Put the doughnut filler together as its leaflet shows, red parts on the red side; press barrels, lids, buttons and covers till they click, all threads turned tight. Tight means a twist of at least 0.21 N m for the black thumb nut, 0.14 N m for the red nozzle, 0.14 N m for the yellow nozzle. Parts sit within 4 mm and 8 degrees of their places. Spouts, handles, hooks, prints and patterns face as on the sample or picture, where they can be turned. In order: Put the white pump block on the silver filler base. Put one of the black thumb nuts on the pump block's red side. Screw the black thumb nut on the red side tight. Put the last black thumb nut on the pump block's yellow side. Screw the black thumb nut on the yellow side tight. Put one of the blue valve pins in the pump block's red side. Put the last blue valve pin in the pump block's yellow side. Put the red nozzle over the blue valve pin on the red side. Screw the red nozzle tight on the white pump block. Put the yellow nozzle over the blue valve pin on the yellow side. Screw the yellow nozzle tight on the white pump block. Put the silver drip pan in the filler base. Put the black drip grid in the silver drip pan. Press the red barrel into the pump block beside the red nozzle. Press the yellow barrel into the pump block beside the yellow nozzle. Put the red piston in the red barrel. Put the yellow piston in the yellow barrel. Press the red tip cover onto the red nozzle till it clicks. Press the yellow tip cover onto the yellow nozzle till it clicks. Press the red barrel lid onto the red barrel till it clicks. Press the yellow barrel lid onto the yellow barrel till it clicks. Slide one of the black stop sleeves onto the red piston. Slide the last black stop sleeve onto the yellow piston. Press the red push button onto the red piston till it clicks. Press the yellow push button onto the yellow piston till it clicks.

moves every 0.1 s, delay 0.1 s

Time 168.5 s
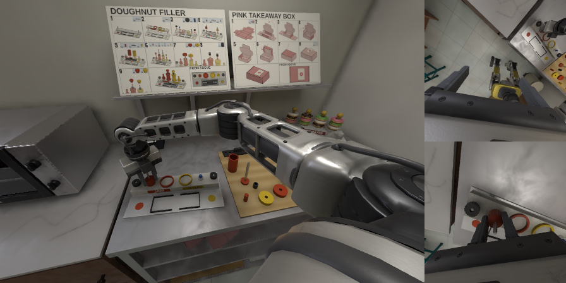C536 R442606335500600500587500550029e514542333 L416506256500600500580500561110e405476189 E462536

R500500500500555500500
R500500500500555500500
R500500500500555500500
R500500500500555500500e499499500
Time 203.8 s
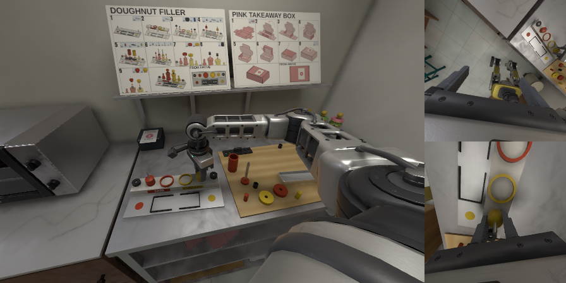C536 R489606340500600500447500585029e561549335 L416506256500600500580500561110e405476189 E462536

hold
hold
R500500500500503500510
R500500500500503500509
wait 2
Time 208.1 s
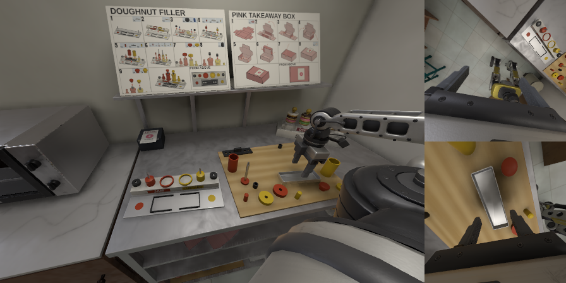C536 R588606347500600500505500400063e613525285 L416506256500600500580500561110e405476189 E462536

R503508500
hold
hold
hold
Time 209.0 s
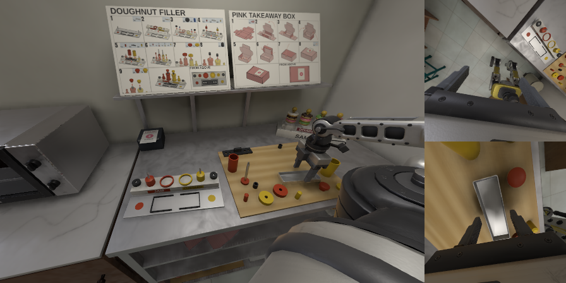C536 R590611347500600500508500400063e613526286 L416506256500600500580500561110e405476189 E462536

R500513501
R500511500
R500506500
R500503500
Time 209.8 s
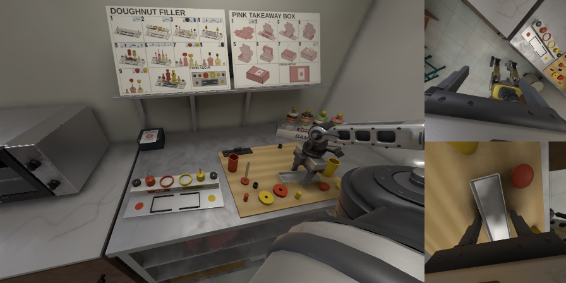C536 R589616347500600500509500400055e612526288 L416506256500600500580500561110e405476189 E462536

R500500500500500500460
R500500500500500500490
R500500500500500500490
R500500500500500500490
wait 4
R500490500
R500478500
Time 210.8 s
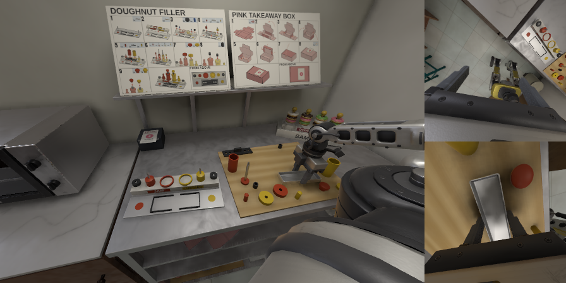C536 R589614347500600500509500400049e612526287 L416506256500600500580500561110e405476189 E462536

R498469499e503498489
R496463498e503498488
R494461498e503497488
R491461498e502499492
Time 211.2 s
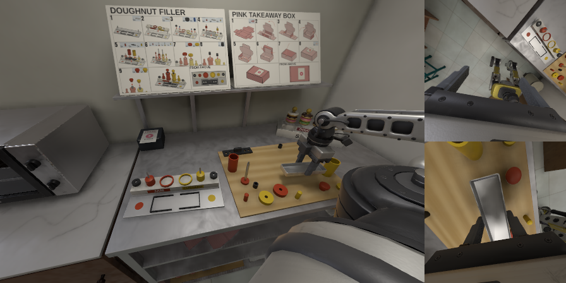C536 R588598347500600500509500400049e614524282 L416506256500600500580500561110e405476189 E462536

R486463496
R482465495
R477470493
R472475491499499500500
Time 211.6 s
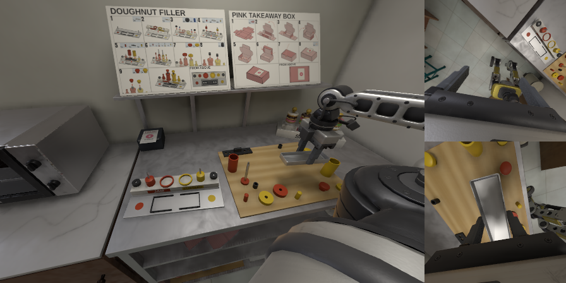C536 R580583345500600500509500400049e614524281 L416506256500600500580500561110e405476189 E462536

R467482490
R464488490
R462494489e496506516
R461499488
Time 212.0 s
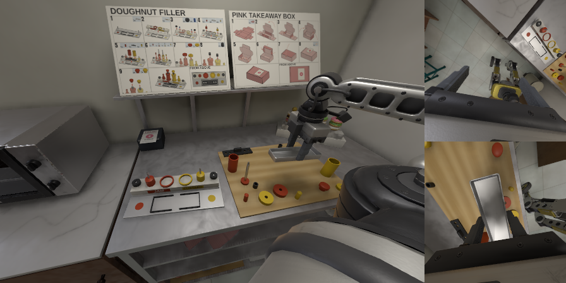C536 R565577340500600500510500400049e613525286 L416506256500600500580500561110e405476189 E462536

R462503489
R462506489
R461509488
R460512488
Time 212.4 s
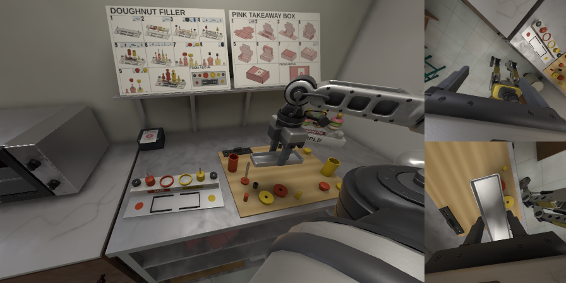C536 R548580335500600500510500400049e609527297 L416506256500600500580500561110e405476189 E462536

R457514487
R453516486
R451517485
R450517485
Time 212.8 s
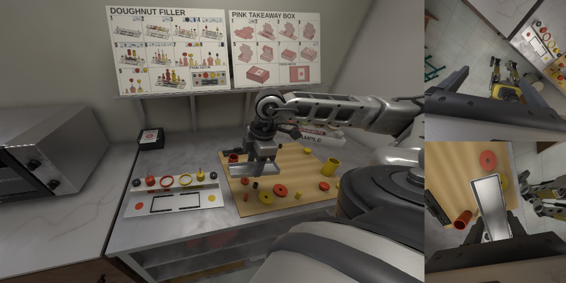C536 R528587329500600500510500400049e598533313 L416506256500600500580500561110e405476189 E462536

R452516486
R453515486e457519533
R455515487500499500500e454515529
R456515488e453516524
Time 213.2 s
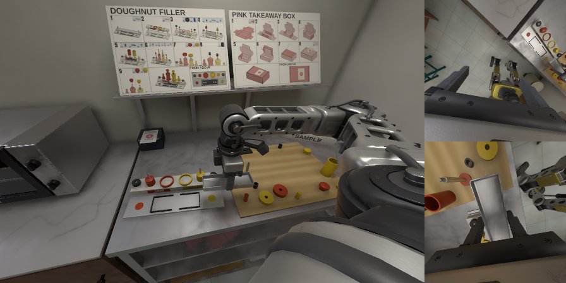C536 R507594323501600499510499401049e578541329 L416506256500600500580500561110e405476189 E462536

R456515489
R456515489
R456515491
R456516493
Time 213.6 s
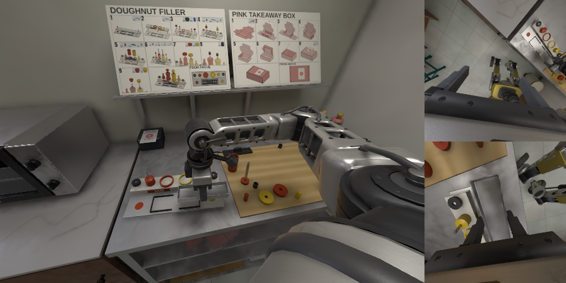C536 R487601318501600499511499401049e557549335 L416506256500600500580500561110e405476189 E462536

R456516497
R458516501
R468513507
R479510512
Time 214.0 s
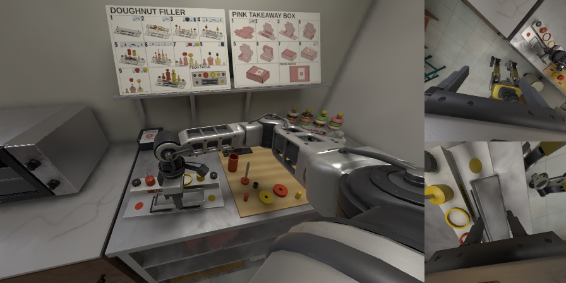C536 R470608319501600499511499401049e540554336 L416506256500600500580500561110e406476189 E462536

R490508510
R497508504
R500506500
R500505500
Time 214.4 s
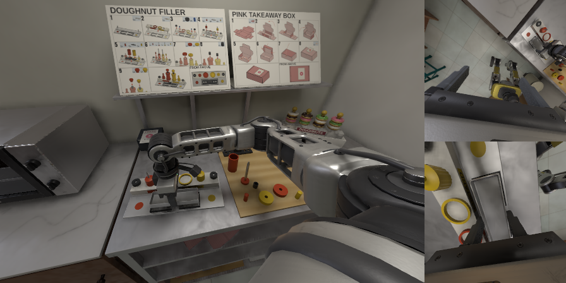C536 R467611321500600500511500401049e538555335 L416506256500600500580500561110e405476189 E462536

hold
hold
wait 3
R501500499
R501501499
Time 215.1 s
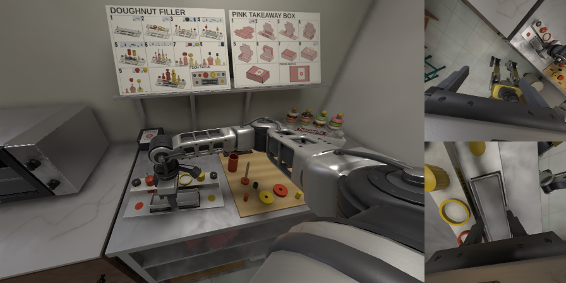C536 R467612321500600500511500401049e538555335 L416506256500600500580500561110e405476189 E462536

R501503499501499500500
R500504500
R500505500500500500500
R500505500
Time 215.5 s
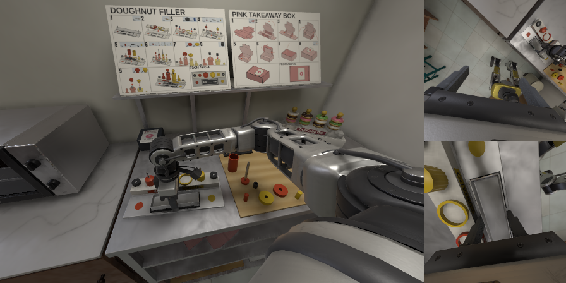C536 R468613321500600500512500401049e538556335 L416506256500600500580500561110e405476189 E462536

R500505500
R500504500
hold
hold
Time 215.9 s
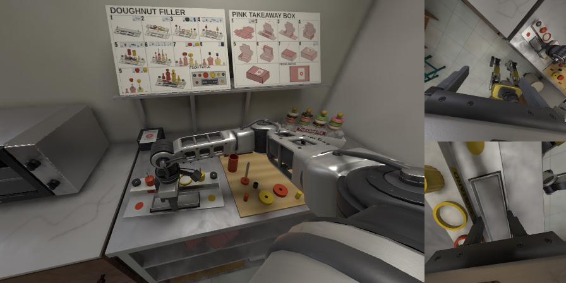C536 R468615321500600500511500401049e538557335 L416506256500600500580500561110e405476189 E462536

R500501500500500500510
R500501500500500500505
hold
hold
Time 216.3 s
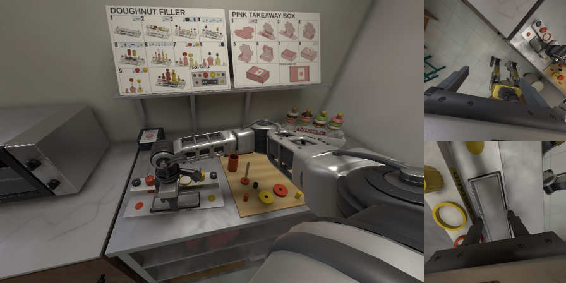C536 R468615321500600500511500401054e538557335 L416506256500600500580500561110e405476189 E462536

hold
hold
R500489500
R501477501
R504467505
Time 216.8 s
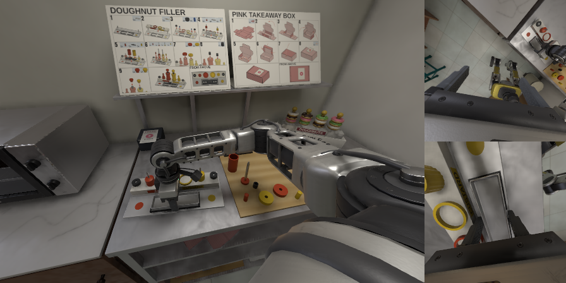C536 R468612321500600500511500401054e539555335 L416506256500600500580500561110e405476189 E462536

R508463509500499500500
R514464515
R520469521
R524477525500499499500
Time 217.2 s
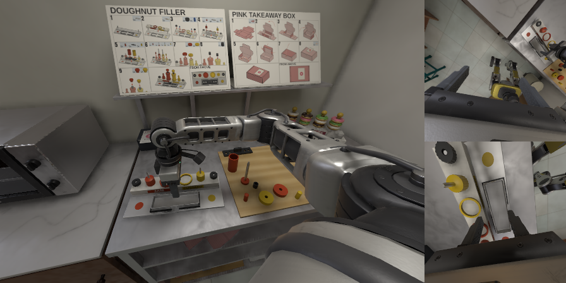C536 R472597326500600500512500401054e545547337 L416506256500600500580500561110e405476189 E462536

R527483528500498500496
R529489531
R529493532500499500496
R529497532
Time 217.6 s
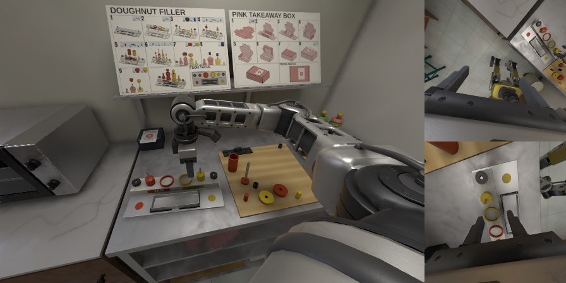C536 R484590339499600500514500401046e558543336 L416506256500600500580500561110e405476189 E462536

R530500532500499499496
R530502532
R530503532500499500496
R532505534
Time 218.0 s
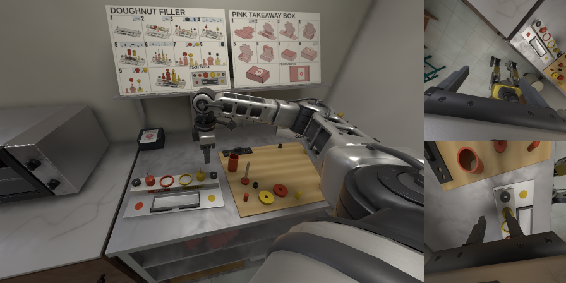C536 R497590353500600500516500401038e568542334 L416506256500600500580500561110e405476189 E462536

R533507536500499500495
R534507536
R534507536501499500496
R533509536501499500500
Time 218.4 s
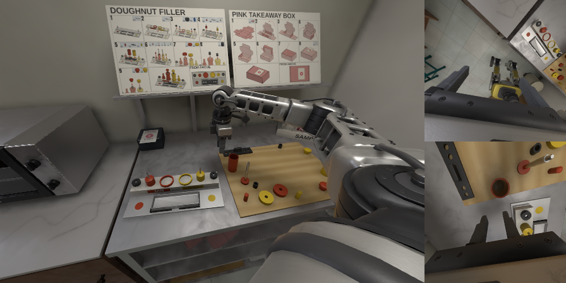C536 R512593368500600500517500401029e574541331 L416506256500600500580500561110e405476189 E462536

R533510536500499500496e503497499
R533513535
R531516533501499499496
R523521524
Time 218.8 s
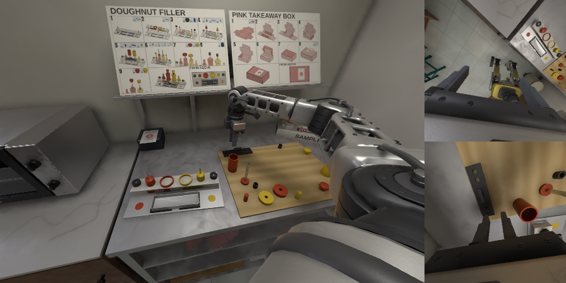C536 R527598384500600499518499402021e575542331 L416506256500600500580500561110e405476189 E462536

R513524515
R506517507
R502508502
R500503500
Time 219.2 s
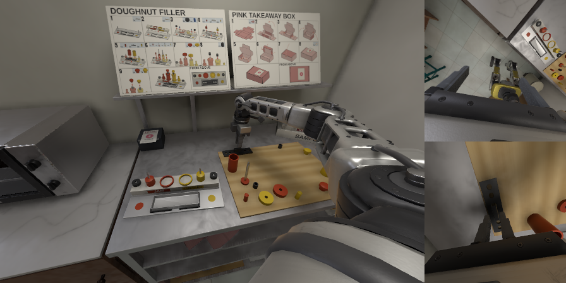C536 R532606390500600500519500402021e573544331 L416506256500600500580500561110e405476189 E462536

hold
hold
hold
R499504500
R499509499
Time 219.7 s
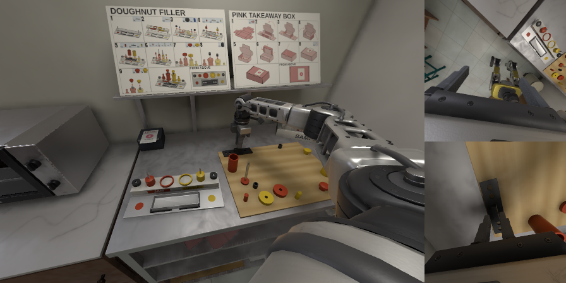C536 R532607390500600500519500402021e573544331 L416506256500600500580500561110e405476189 E462536

R499514499
R499514500
R500510500
R500506500
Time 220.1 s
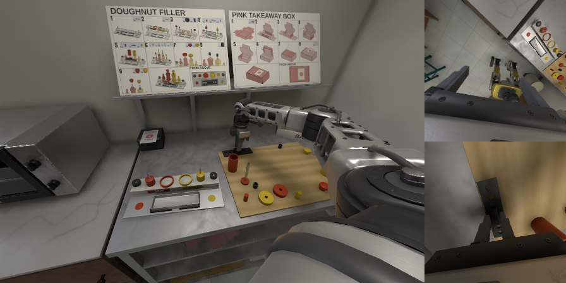C536 R532612389501600500519500402021e572546331 L416506256500600500580500561110e405476189 E462536

R500503500
hold
R500500500500500500479
hold
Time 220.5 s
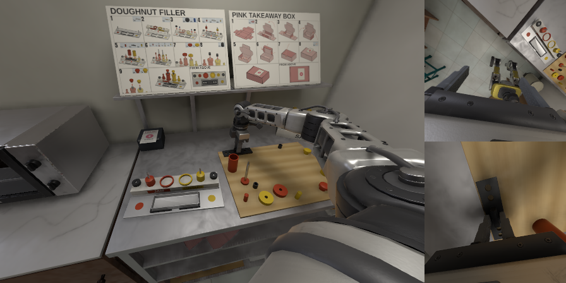C536 R532613389500600500519500402021e572546331 L416506256500600500580500561110e405476189 E462536

hold
hold
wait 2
R501490497
R501480494
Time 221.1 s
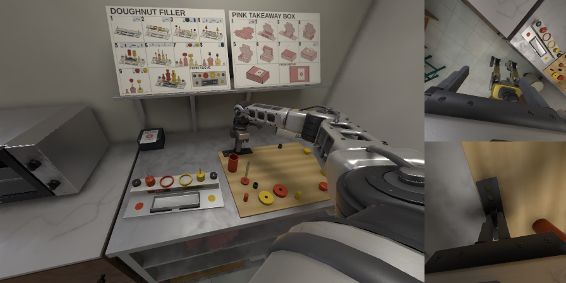C536 R532613389501600500519500402011e573546331 L416506256500600500580500561110e405476189 E462536

R501471487
R500466480499501501500
R499464477
R497465475500501500500
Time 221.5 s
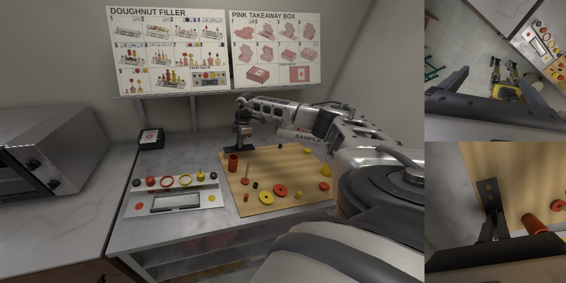C536 R532600383500600500518500402011e580541328 L416506256500600500580500561110e405476189 E462536

R493467473
R489469472499501500500
R485473471
R482477470
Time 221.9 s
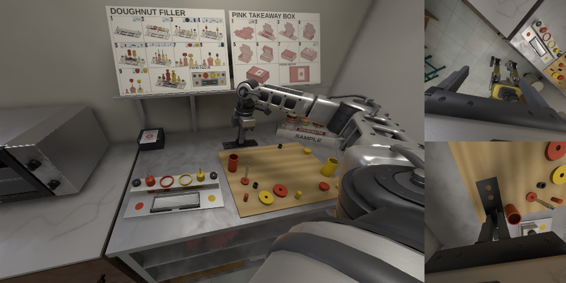C536 R529586371500600500517500401011e584537325 L416506256500600500580500561110e405476189 E462536

R477481469500501500500
R474485470
R471491470499501500500
R469495471e484500510
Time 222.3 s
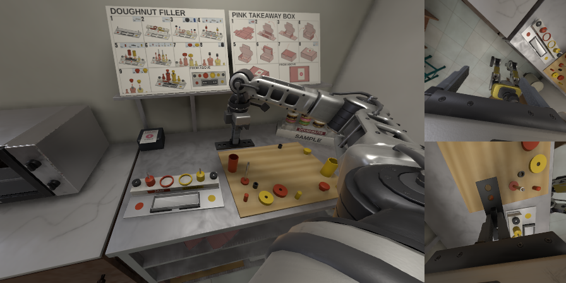C536 R518578357500600501515501401011e581537327 L416506256500600500580500561110e405476189 E462536

R467499473500501500500e481501511
R466502474e477502512
R465506474
R464508475499501500500
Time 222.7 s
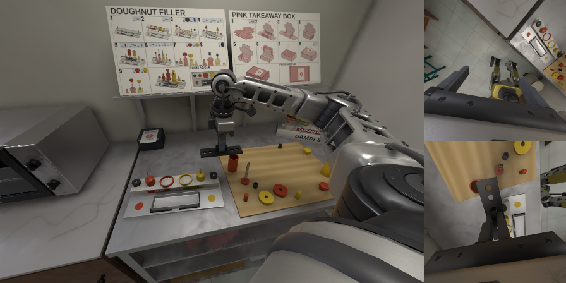C536 R504578346500600500514500401011e571538333 L416506256500600500580500561110e405476189 E462536

R463510475
R463511476500501500500
R464513476
R464515476500501501500
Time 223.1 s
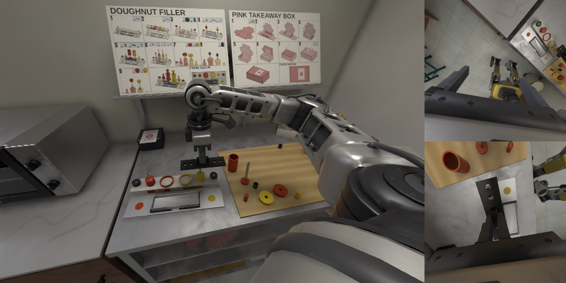C536 R487583335501600500513500401011e556541337 L416506256500600500580500561110e405476189 E462536

R466519476
R468523478500501500500
R472527481
R477531484
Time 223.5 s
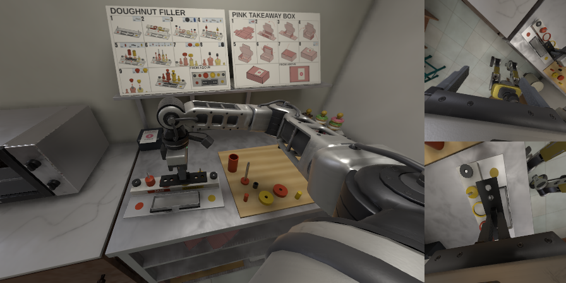C536 R473592325501600500511500401011e541547337 L416506256500600500580500561110e405476189 E462536

R486529490
R493524496500501501500
R498517499
R500511500500500500500
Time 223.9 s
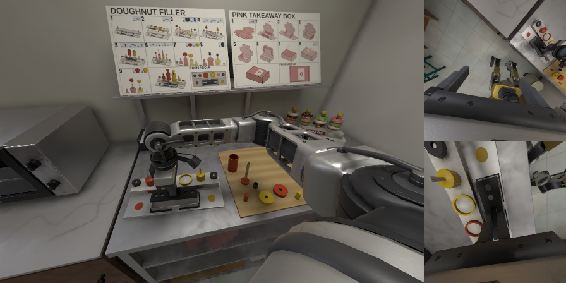C536 R467604321500600500510500401011e538552336 L416506256500600500580500561110e405476189 E462536

R500506500
R500504500
R500503500
hold
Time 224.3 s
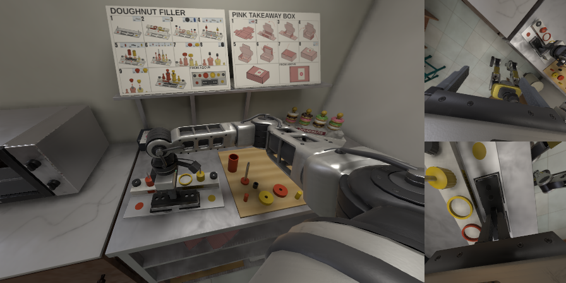C536 R467606321500600500511500401011e538553336 L416506256500600500580500561110e405476189 E462536

hold
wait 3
R501501500
R501502500
R501504500
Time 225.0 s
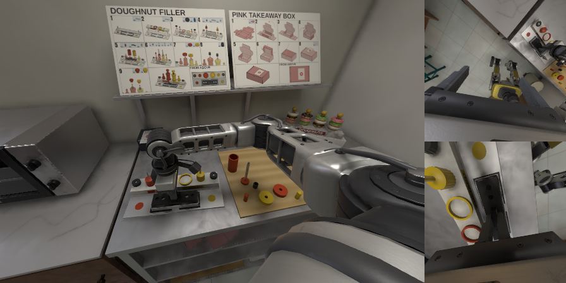C536 R467607321500600500511500401011e538554336 L416506256500600500580500561110e405476189 E462536

R500506500
R500506500
R500505500
R500505500
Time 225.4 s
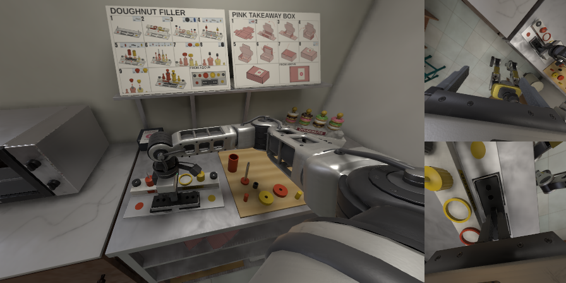C536 R468609321500600500511500401011e538555335 L416506256500600500580500561110e405476189 E462536

R500506500
R500506500
R500505500
hold
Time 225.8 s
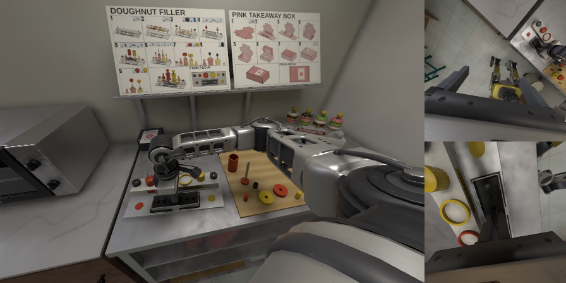C536 R468612321500600500511500401011e538556335 L416506256500600500580500561110e405476189 E462536

hold
R500500500500500500510
R500500500500500500508
hold
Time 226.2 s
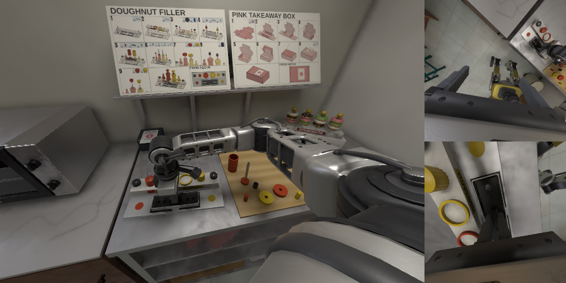C536 R468612321500600500511500401019e538556335 L416506256500600500580500561110e405476189 E462536

hold
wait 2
R500489500500498500500
R502477501500496500500
R508468506500493500500
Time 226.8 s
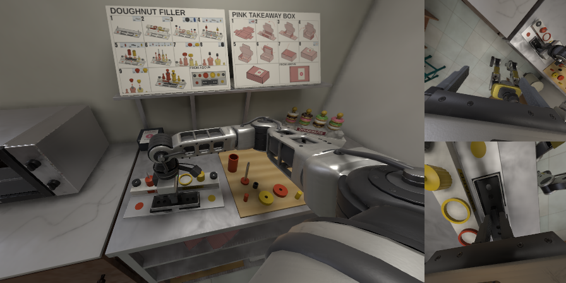C536 R468607321500600500514500401019e538554336 L416506256500600500580500561110e405476189 E462536

R515464511500489500500
R524468517500487500500
R530475522500487500505
R533481525500487500500
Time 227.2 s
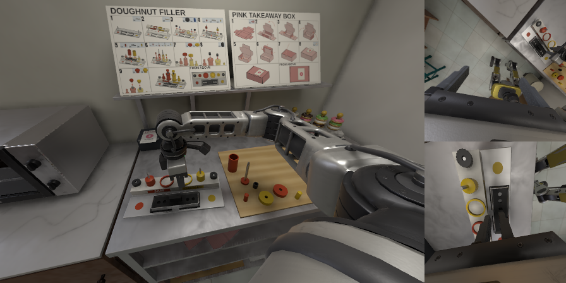C536 R477594328500600500531500405019e549546337 L416506256500600500580500561110e405476189 E462536

R535486526500486500512
R536490526500486500500
R537492526500487499518
R537494527500487499500
